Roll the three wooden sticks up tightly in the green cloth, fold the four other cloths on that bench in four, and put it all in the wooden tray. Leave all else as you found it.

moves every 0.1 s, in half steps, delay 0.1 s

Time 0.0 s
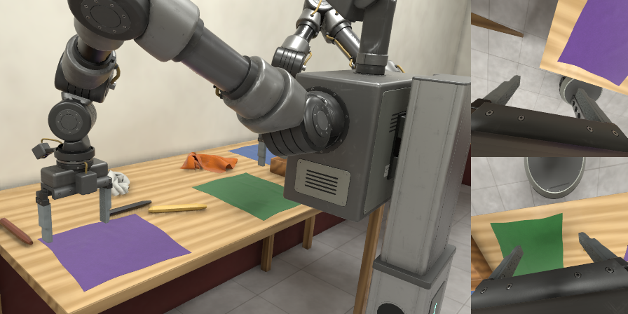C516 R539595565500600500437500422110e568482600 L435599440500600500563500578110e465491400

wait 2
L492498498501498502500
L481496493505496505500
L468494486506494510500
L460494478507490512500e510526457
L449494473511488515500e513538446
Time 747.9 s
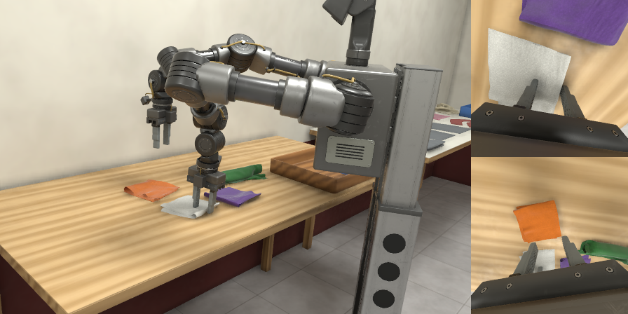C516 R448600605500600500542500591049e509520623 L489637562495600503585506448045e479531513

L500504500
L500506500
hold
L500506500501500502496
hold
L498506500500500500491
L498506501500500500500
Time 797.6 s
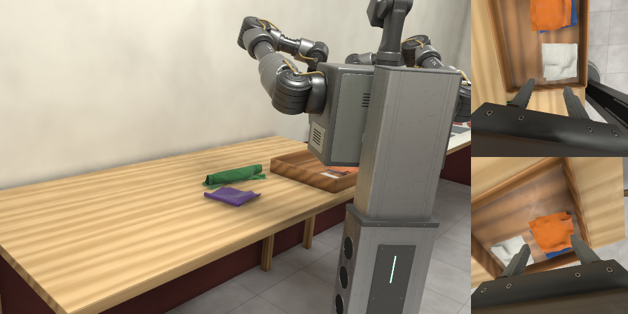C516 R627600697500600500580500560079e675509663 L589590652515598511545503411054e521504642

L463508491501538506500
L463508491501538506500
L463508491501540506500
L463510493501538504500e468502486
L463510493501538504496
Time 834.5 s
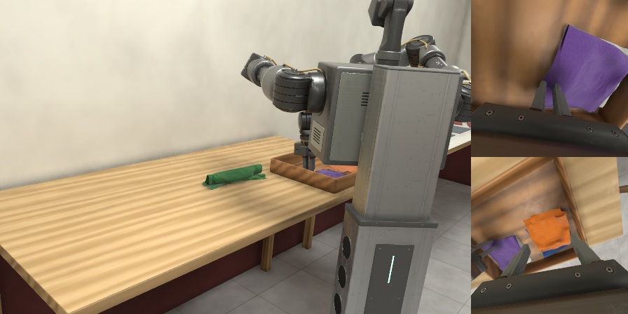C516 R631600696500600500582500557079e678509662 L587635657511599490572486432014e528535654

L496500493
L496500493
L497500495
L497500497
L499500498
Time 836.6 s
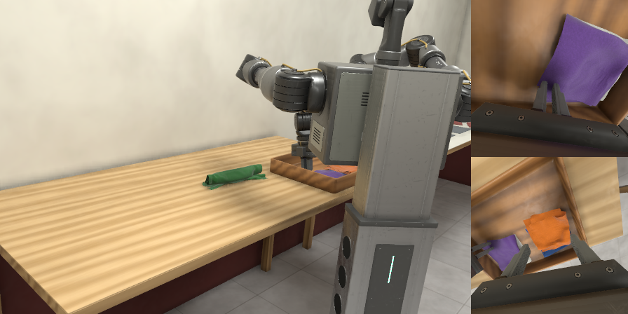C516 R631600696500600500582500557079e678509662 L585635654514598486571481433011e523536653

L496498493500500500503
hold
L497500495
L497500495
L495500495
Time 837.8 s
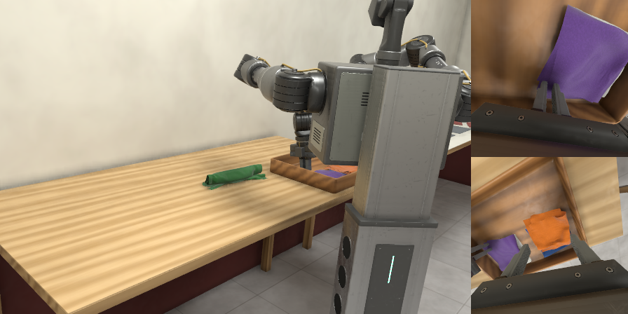C516 R631600696500600500582500557079e678509662 L583635652514598486571481433011e521536652

L500500500500500500503
hold
hold
L500498500500500500497
hold
L500494500
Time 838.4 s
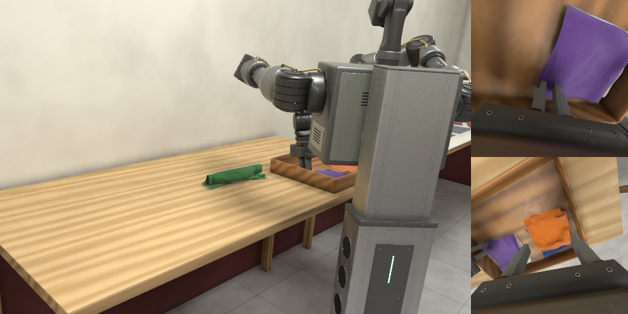C516 R631600696500600500582500557079e678509662 L583635652514598486571481433014e521536652

L500492498
L500492500e500484500
L500494500e500488500
L500494500
L500494498500500500503
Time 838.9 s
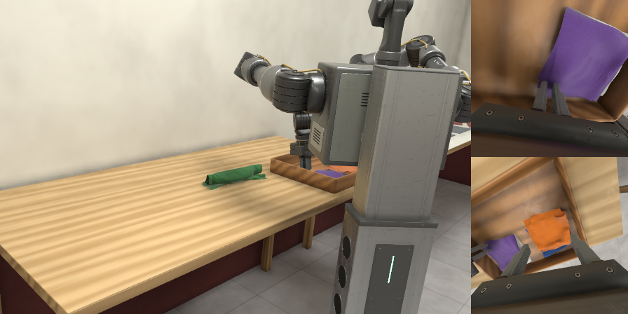C516 R631600696500600500582500557079e678509662 L583633652514598486571481433011e521534652

R496500499500496500500 L500492500
R492500498500492500500 L500488500500500500504
R484500496500484500500 L501474502
R479502493500476500500 L501462504502502500506
R473502491500470500500 L500450508502506500500
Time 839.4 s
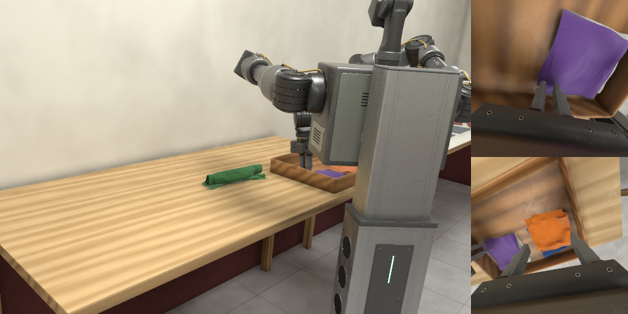C516 R630600696500600500579500562079e677509661 L583631652514598486571481433015e521532652

R469502490500466500500 L500444510502508500508
R467502492500464500500 L497442514503510503500
R467502492500462500500 L496442516505512503506
R469502492500464500500 L496446516505514503500e509448490
R471500491502468500500 L495452513503514503504
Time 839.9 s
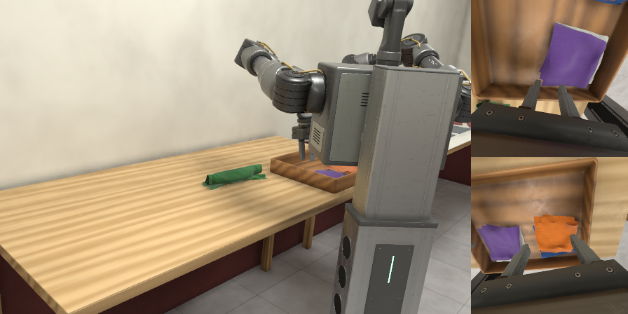C516 R622601694500600499557500582079e670508661 L583617655512599489567484427035e521522650

R477500492502474500500 L496460509503510503500
R483500496500480500500 L498468510501508502500
R486502497500488500500 L499478506502506500500
R492502498500492502500 L499486504
R496500499
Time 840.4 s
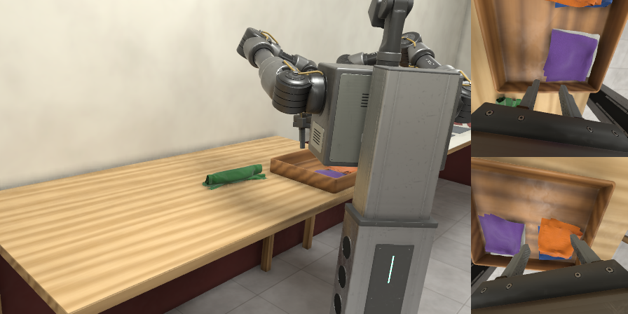C516 R616601692500600500538500593079e665508660 L582607658509599490560487421039e522513648

hold
hold
hold
L499508504501498502500
L497516505505496505500
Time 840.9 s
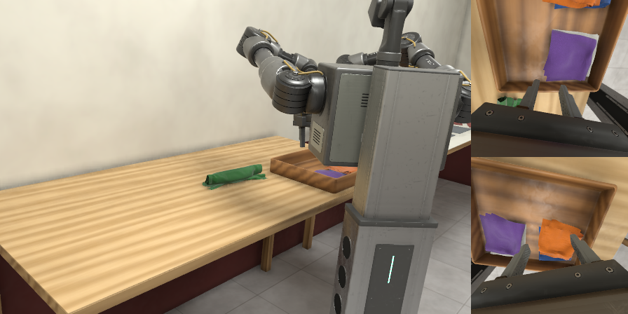C516 R616601692500600500537500593079e665508660 L582607658509599491560487421039e522513648

L496532509510492511500
L495548513515488514500
L492562517519484517500
L491568518519482517500e553534519
L492568517515484514500
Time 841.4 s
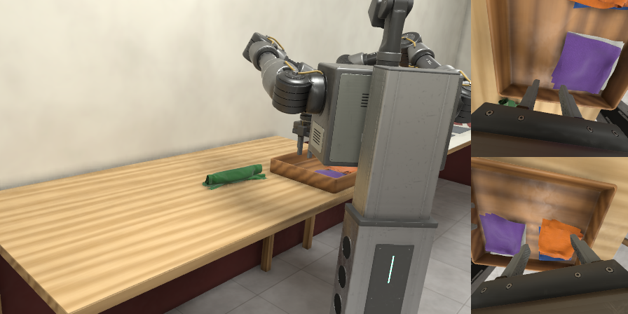C516 R616601692500600500537500593079e665508660 L580618661498600502568502427039e528517651

L495562511512490511500
L497552505
L498540501503498503500
L500528500
L500518498
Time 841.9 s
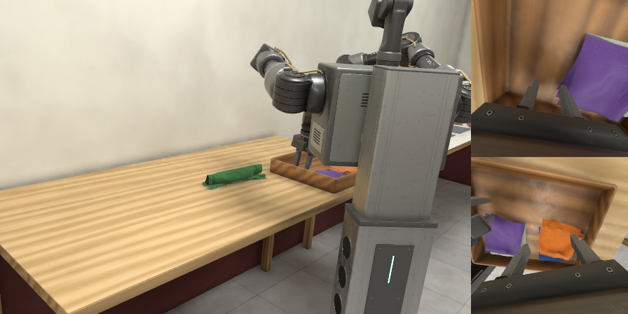C516 R616601692500600500537500593079e665508660 L579632663491599508572512432039e536528654

L500510498
hold
L500504500
L500506500
L500508500
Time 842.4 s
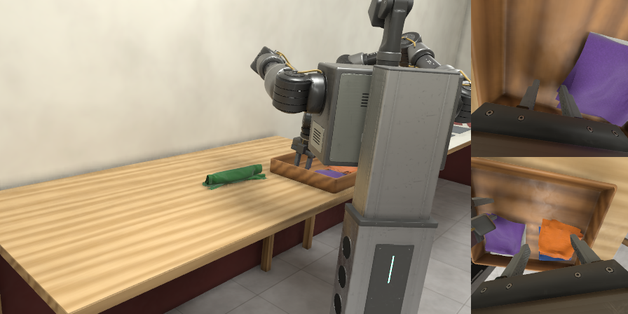C516 R616601692500600500537500593079e665508660 L579634663491599508572512432039e536530655

L500506500
L500506500
L500506500
hold
hold
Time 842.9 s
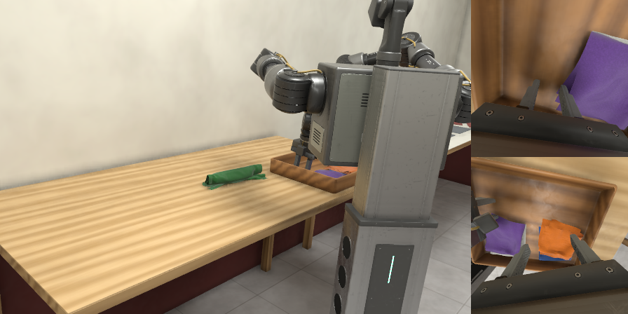C516 R616601692500600500537500593079e665508660 L579635663491599508572512432039e536531655

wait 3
L499502498
L497502497
L497502495
L495502495
L494502492
L494502492
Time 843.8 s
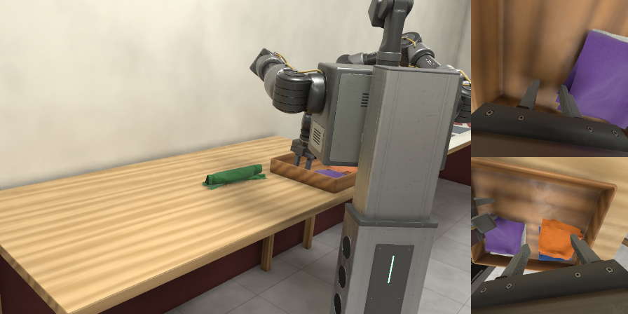C516 R616601692500600500537500593079e665508660 L579635662491599508572512432039e535531655

L495502495
L495502495
hold
L497502497
hold
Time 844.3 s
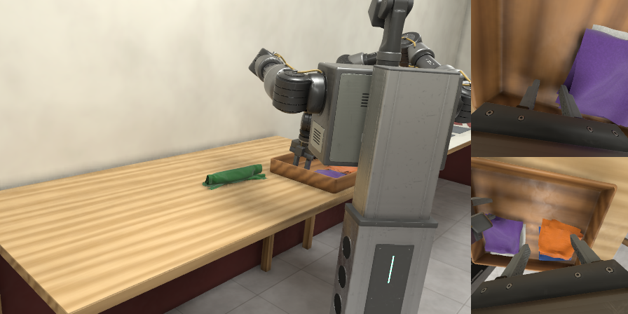C516 R616601692500600500537500593079e665508660 L578635661491599508572512432039e535531654

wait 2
L499502498
hold
L497502497
L495502495
L496502493
L496502493
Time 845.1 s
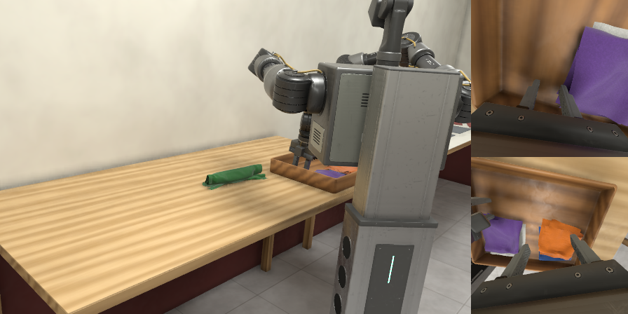C516 R616601692500600500537500593079e665508660 L577635660491599508572512432039e534531654

L495502495
hold
L497502497
hold
hold
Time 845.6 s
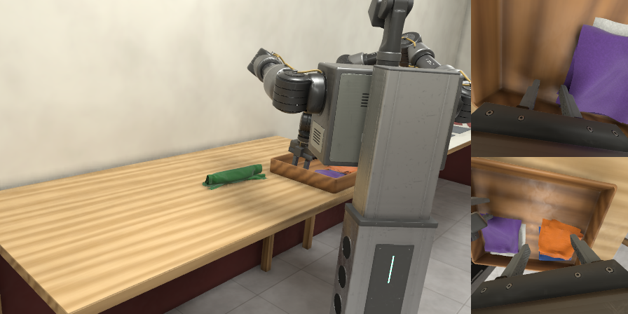C516 R616601692500600500537500593079e665508660 L577635659491599508572512432039e533531654

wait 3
L500500500
hold
L500496500
L500492498
L500492498
L500494500
L500496500
L500496500
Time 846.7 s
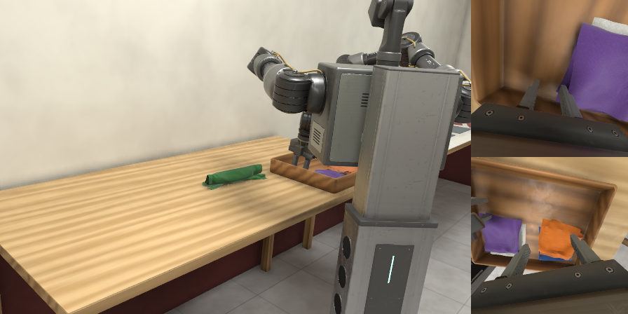C516 R616601692500600500537500593079e665508660 L577634659491599508572512432039e533530654

L500492500e502486499
L500484502500500500504
L501468506
L498454508498502500512
L495442511498506500500
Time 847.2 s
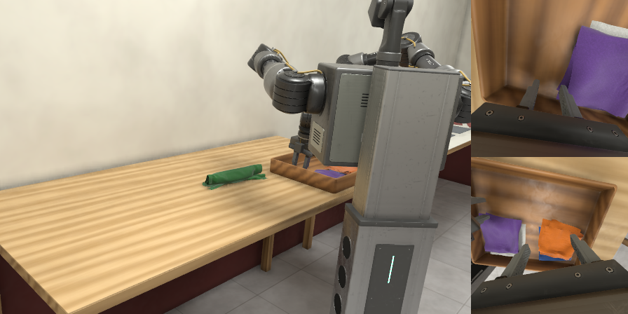C516 R616601692500600500537500593079e665508660 L577629660491599508572512432049e533524653

L491436512499512498507
L489436512497516497500
L485442511496516499505
L487452509496514499500
L490462508496512499500e485466486
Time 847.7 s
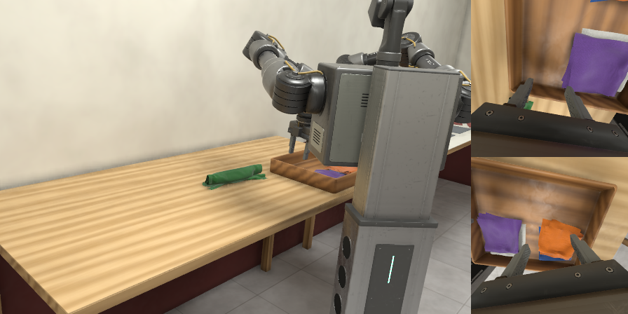C516 R616601692500600500537500593079e665508660 L574615663493600507565510425063e527515650

L495474505498508500500
L495484503500504500500
L498494501500502500500
L500498502500502500503
L500500500
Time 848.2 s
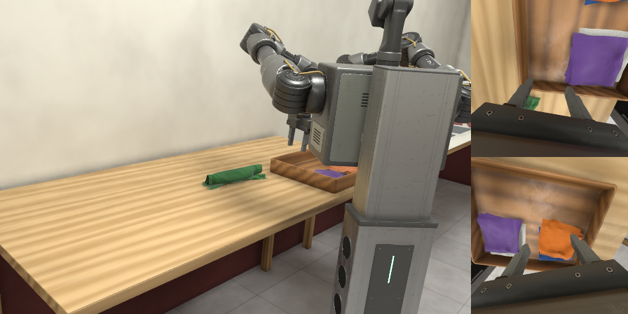C516 R616601692500600500537500593079e665508660 L573609664494600506560508421063e525510648

hold
hold
hold
hold
R494500499500496500500 L494498501498502500500
R487502495500492500500 L485496501499506498504
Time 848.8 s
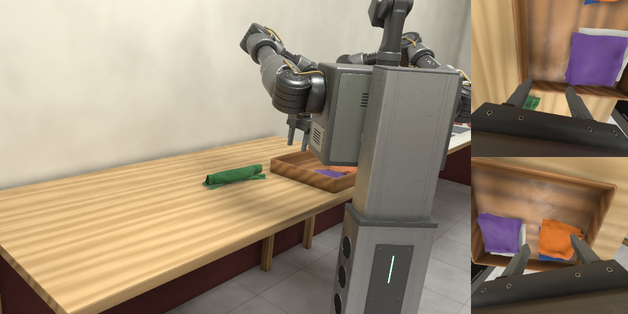C516 R616601692500600500536500593079e665508660 L572609664495600506559508420066e524510648

R471502491500484498500 L469492499497514497500
R458502488500476498500 L455488499495522497509
R444504484500468500500 L440484500495528497500
R438504483500466500500 L432482500493530494503
R436504482500464500500 L424484500493528496500
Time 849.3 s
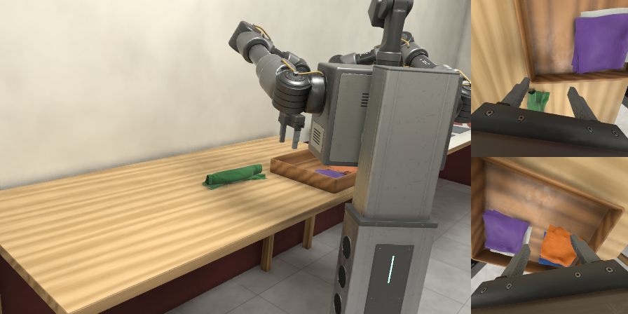C516 R607602690500600500518500598079e657508659 L562606664498600503546504411078e515509644

R436504484500462500500 L416488500495522497500e429490460
R436504482500464500500 L412492499498514500500
R438504483500464502500 L412496499
R440504483500466502500e452516484 L416500498
R448504485502468500500e454516485 L424500500
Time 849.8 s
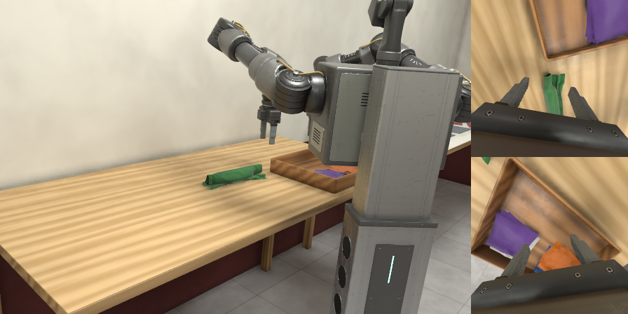C516 R591603685500600500486500599079e642509654 L541604664500600500533500406078e497507634

R456504487500474500500 L438498501
R465502491500480500500 L451498500
R477502494500486500500e481512493 L467500500
R487500495500492500500e492514500 L482500500
R494500499500496500500 L492500500500500500500
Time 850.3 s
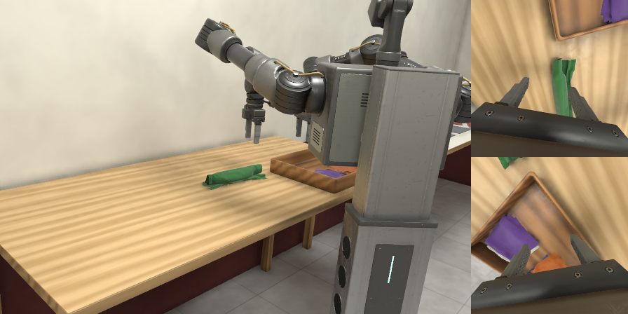C516 R581604683500600500468500595079e633512651 L528604664500600500533500406078e487509627

hold
hold
hold
B500500504
B500500516
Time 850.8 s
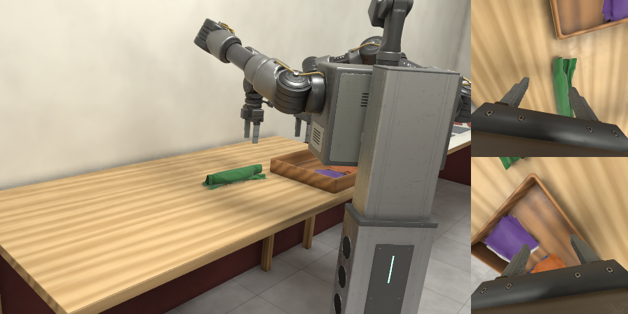C516 R581604683500600500467500594079e632514651 L527604664500600500533500406078e486509626

B500500532
R497500497 L497500497 B500500548
B500500559
R495500497 L495500497 B500500566
B500500567
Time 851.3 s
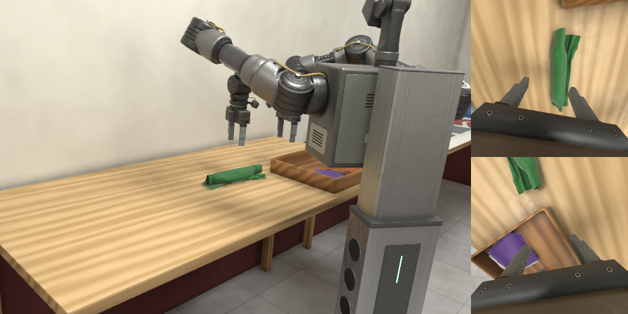C516 R560604676500600500452500588079e618514653 L510604648500600500548500412078e477509608

B500500565
B500500558
B500500546
B500500531
R503498503500500502500 L503498503 B500500515
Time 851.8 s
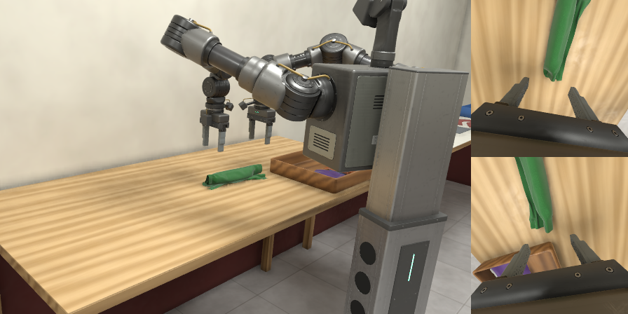C516 R534604661501600500435500576079e595514651 L491604624500600500565500424078e467509575

R507498504 L505498505
hold
hold
R498500500
hold
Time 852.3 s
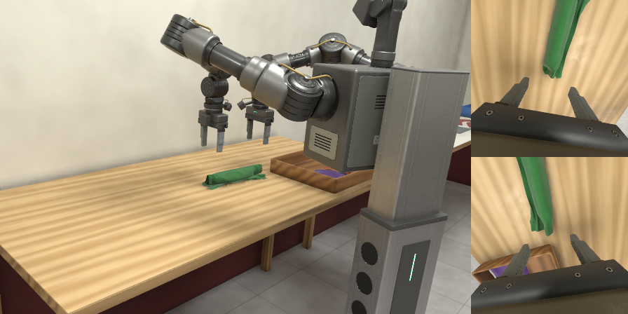C516 R533604660500600500434500575079e593513651 L490604623500600500566500425078e467509572

hold
L502500500
hold
hold
hold
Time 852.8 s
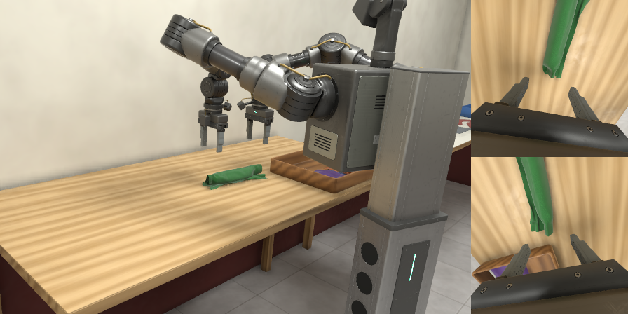C516 R533604660500600500434500575079e593514651 L490604623500600500566500425078e467509572

R502500500 L500500500
R505500503 L503500505 B500500502
R507500506500502500500 L506500508500502500500 B500500505
R507498506 L506498508 B500500508
R509498506500502500500 L506500510500502500500 B500500511
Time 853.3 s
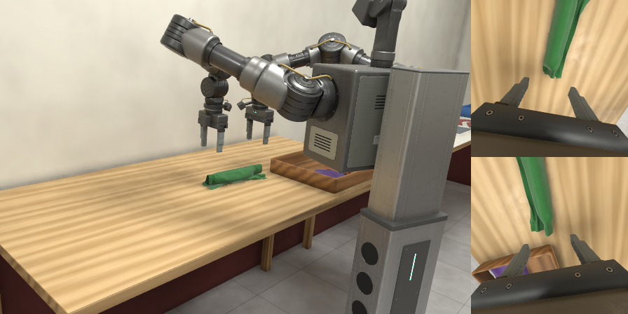C516 R533604660500600500433500574079e592513652 L490604622500600500566500425078e467509571

R513500507500504500500 L507500512500502500500 B500500514
R516500510500504500500 L510500517500504500500 B500500516
R519500513500504500500 L513498522500506500500 B500500517
R524498518500506500500 L516500527500506500500 B500500519
R528500519500508500500 L518500529500508500500 B500500520
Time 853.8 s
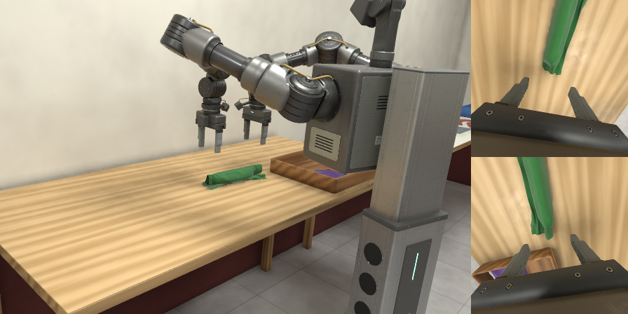C516 R530604658500600500431500573079e590512654 L488604619500600500568500427078e468509567

R530500522500508500500 L519500531500508500500 B500500522
R530500522500508500500 L521498534500508500500 B500500522
R533500525500508500500 L522500536500508500500 B500500523
R535500525500508500500 L523500541500510500500 B500500523
R537500527500510500500 L523500541502510500500 B500500523
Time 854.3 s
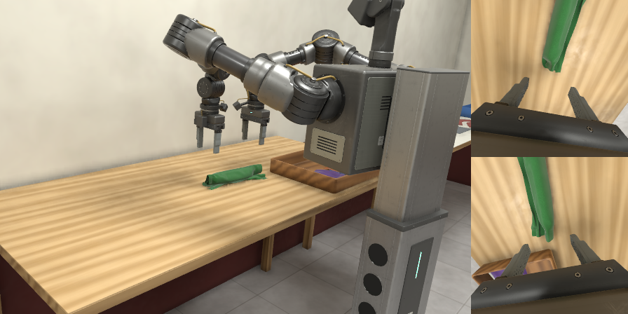C516 R529604657500600500431500572079e588511659 L487604618500600499569499428078e470509565

R537500527500510500500 L525498541502508500500e523494539 B500500522
R537500527500510500500 L525500541500508500500 B500500521
R535498525500508500500 L523500541500510500500 B500500520
R535498525500508500500 L522500538500510500500 B500500518
R531500524500508500500 L520498536500508500500 B500500516
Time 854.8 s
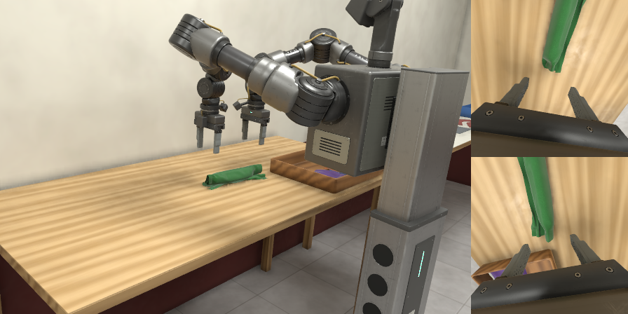C516 R529604657499600500431499572079e586510665 L487604618500600500569500427078e474508563

R530500522500508500500 L521500534500508500500 B500500514
R526500519500508500500 L520500529500506500500 B500500512
R525500516 L514500526500506500500 B500500509
R521500515499504498500 L513498522 B500500506
R516500512499504498500 L510500517502504500500 B500500504
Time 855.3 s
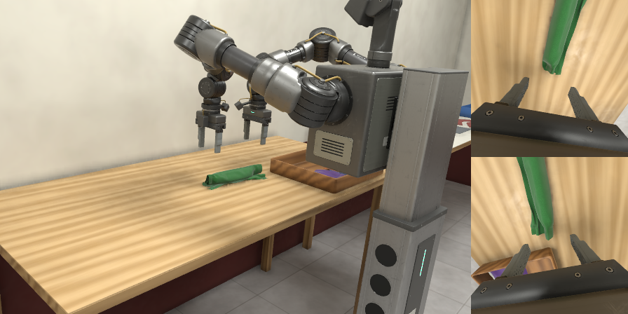C516 R531604659500600500432500573079e587509670 L489604620500600500568499426078e479509565

R512500509500504500500 L509500515
R511500507 L506500510500504500500
R509498504500502500500 L506498510
hold
R501500502
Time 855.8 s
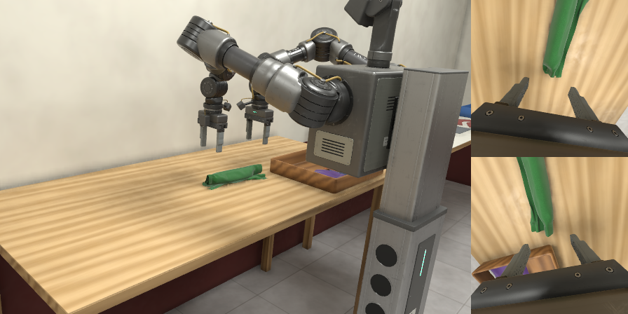C516 R533604660500600500433500575079e589509672 L490604623500600500566500425078e480509567

hold
R500500500
hold
L502500500
hold
hold
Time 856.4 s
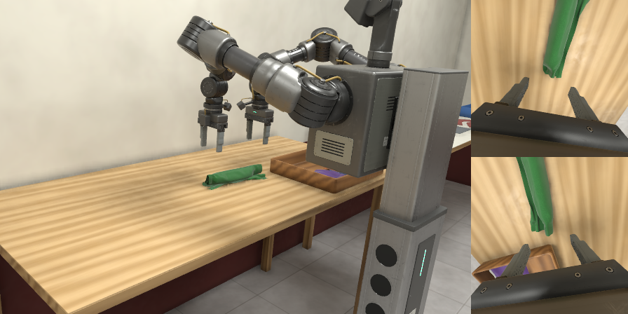C516 R533604660500600500433500575079e589509672 L490604623500600500566500425078e480509567

R500506500500500500497 L499506498
R500516498500500500495 L499514498500500500496
R499532496 L499530496
R499544496500500500497 L497544495500500500493
R499558496 L496558493
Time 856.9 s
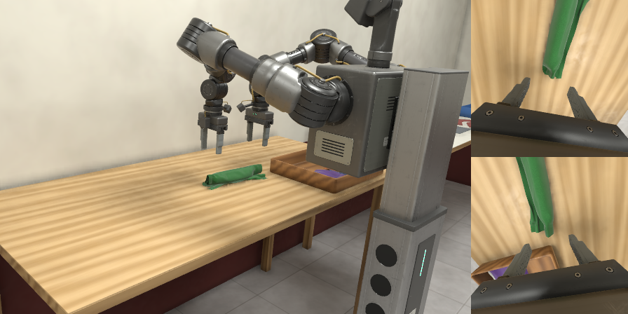C516 R533607660500600500433500575074e588511672 L490607622500600500566500425074e479511567

R499564496 L496564493
R499564496 L498564493
R499558498 L497558495
R500548498 L499548498
R500538498 L500536498e502518509
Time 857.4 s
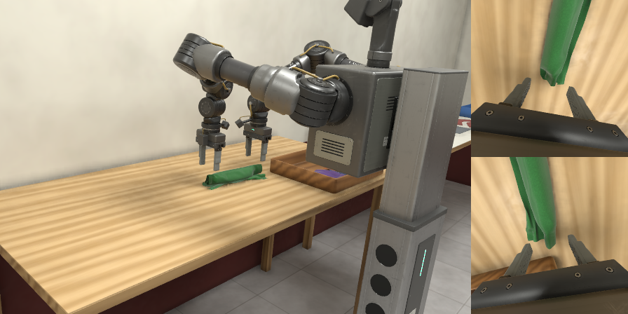C516 R532622659500600500433500575071e585522673 L489622621500600500566500425071e477522569

R500524500 L500524500e502510507
R500514500 L502514500
R500506500
hold
L500500500
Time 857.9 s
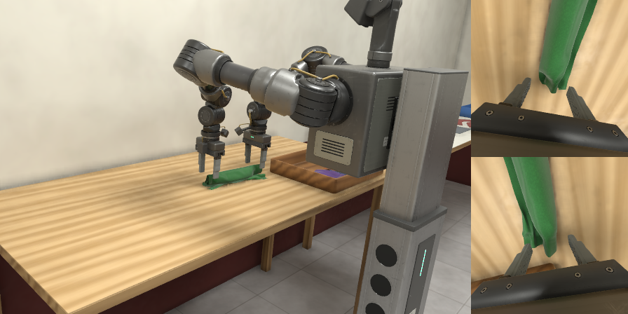C516 R532628659500600500433500575071e583526673 L489628621500600500566500425071e477525570

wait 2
R500500500500500500497 L500502498500500500497
R500502500499500498495 L500502498499500498495
R502506500495500495500 L500506500495500495500
R502510499491500494496 L500508500491500494492
R502512499490500491500 L502512500490500491500
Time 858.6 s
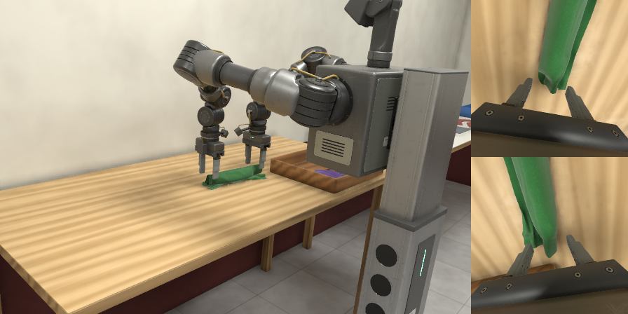C516 R532629659502600498433502575066e583527673 L489629620502600499566498425066e477526570

R502514500490500489496 L502514500490500491496
R502514500490500489500 L500516498488500491500
R502516500490500491500 L500516498490500491500
R502516500491500494500 L500514498492500492500
R502514500493500496500 L502514500
